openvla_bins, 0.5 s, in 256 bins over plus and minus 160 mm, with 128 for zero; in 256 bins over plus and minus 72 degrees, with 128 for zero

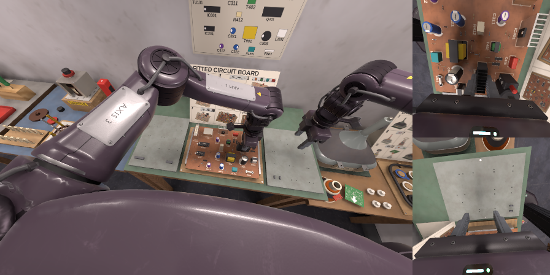R 386 10 567, 0 52 85, -15 84 -51, 55. L 178 37 639, 0 52 86, 14 -85 51, 21. Base. Camera 636, 0 -52 -85

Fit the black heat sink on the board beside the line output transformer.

128 128 128 128 128 128 128 127 125 124 128 128 128 83 128 128 128
